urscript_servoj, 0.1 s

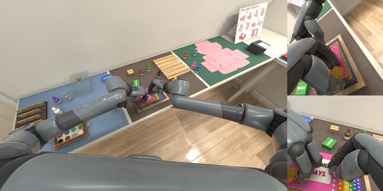R joints 42 55 -73 114 25 -32 77, 522 -10 84, -7 43 -90, 94 34 9, 0, tips 16 41 123, 24 52 124, 6 49 123, -13 41 61. L joints 18 46 -46 126 40 -60 7, 454 49 83, 1 -2 -100, -56 83 -2, 33, tips 17 -22 123, 26 -72 124, 6 -72 124, -13 -40 67. Torso joints 698. Base. Head 4 56. Camera 120 5 640, 56 4 -83, 7 -100 0
servoj([0.7246, 0.9674, -1.2806, 1.9835, 0.4380, -0.5587, 1.3394]) # right
rq_move(255) # right
set_thumb([0.016, 0.041, 0.123]) # right
set_index([0.024, 0.052, 0.124]) # right
set_middle([0.006, 0.049, 0.123]) # right
set_ring([-0.013, 0.041, 0.061]) # right
servoj([0.3094, 0.8042, -0.8043, 2.1981, 0.7044, -1.0452, 0.1260]) # left
rq_move(166) # left
set_thumb([0.017, -0.022, 0.123]) # left
set_index([0.026, -0.072, 0.124]) # left
set_middle([0.006, -0.072, 0.124]) # left
set_ring([-0.013, -0.040, 0.067]) # left
set_torso([0.698])
set_base([0.000, 0.000, 0.0000])
set_head([0.0679, 0.9767])

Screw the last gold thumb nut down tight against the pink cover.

servoj([0.7224, 0.9654, -1.2835, 1.9767, 0.4404, -0.5561, 1.3382]) # right
set_thumb([0.017, 0.045, 0.122]) # right
set_index([0.024, 0.050, 0.124]) # right
set_middle([0.006, 0.050, 0.123]) # right
set_ring([-0.013, 0.042, 0.061]) # right
servoj([0.1902, 0.6469, -0.8323, 2.2124, 0.2275, -1.2046, 0.5703]) # left
rq_move(167) # left
set_index([0.025, -0.072, 0.124]) # left
set_middle([0.006, -0.071, 0.125]) # left
set_ring([-0.013, -0.040, 0.066]) # left
set_base([0.000, 0.000, -0.0002])
